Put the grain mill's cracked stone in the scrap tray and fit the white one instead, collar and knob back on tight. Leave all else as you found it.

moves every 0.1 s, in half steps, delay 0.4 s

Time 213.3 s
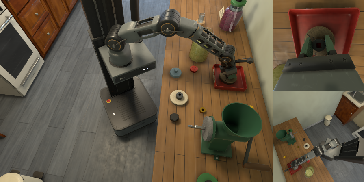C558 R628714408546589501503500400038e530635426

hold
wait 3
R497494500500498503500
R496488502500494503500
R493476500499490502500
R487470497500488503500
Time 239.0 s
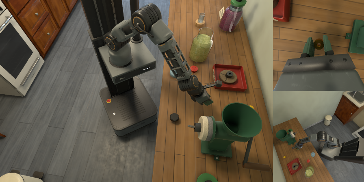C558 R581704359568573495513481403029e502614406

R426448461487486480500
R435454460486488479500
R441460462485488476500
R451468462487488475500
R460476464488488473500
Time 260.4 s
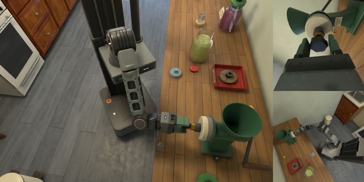C558 R544679315599499485498598479056e478622382

R500500500389502516500
R502500501389502516500
R502500501388502518500
R501500498388500518500
R501500498390500519500
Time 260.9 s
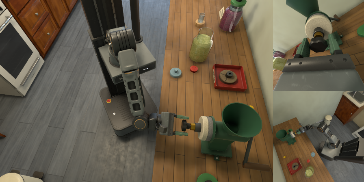C558 R544679315599499485486532406056e478623382

R500500500391502517500
R502500501389502516500
R502500501388500518500
R500500500388500518500
R500500500388500518500
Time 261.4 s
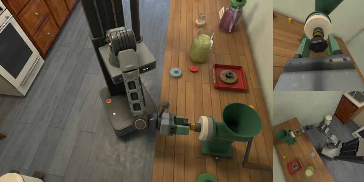C558 R545679315599499485488435425056e478623382

R500500500389502516500
R501500498391502517500
R500500500390500519500
R500500500388500518500
R500500500389500516500
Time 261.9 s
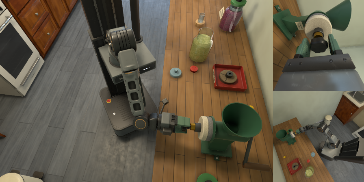C558 R545679315599499485502402517056e478623382

R503500500389502516500
R502500501388502518500
R502500501394502517480
R500500500413500514500
R500500500440500509500
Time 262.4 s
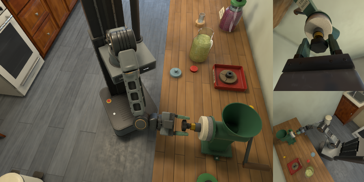C558 R545679315599499485513464592056e479623382

R498500499489500502500
R500500500535500494500
R500500500574500489500
R500500500599498485500
R500500500609498483500
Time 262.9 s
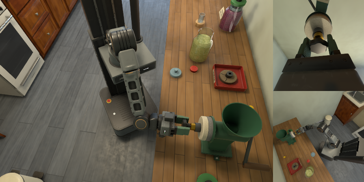C558 R545679315599499485514539591046e479623382

R500500500612498482500
R500500500612498482500
R500500500612498482500
R500500500613498481500
R500500500613498481500
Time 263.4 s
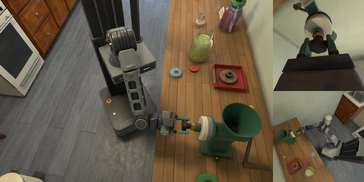C558 R545679315599499485514462591045e479623382

R500500500611498479500
R500500500611498479500
R500500500611500479500
R500500500611500479500
R500500500611500479500
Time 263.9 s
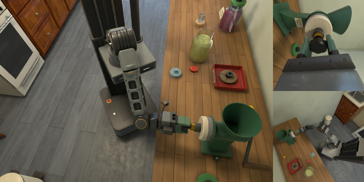C558 R545679315599500485502401513045e479622382

R500500500611500479500
R500500500611500479500
R500500500613500481500
R500502500613500481500
R500502500612500482500
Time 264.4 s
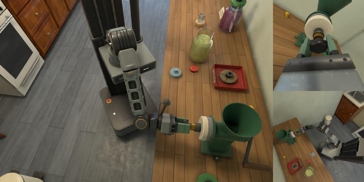C558 R545679315599500485488439422045e479622382

R500502500612500482500
R500502500612500482500
R500502500612500482500
R500502500612500482500
R500502500612500482500
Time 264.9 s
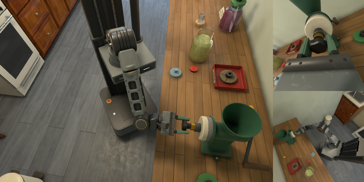C558 R545679315599499485487537408045e479623382

R500500500612500482500
R500500500612500482500
R500500500609500483500
R500500500589500485500
R500500500564500489500
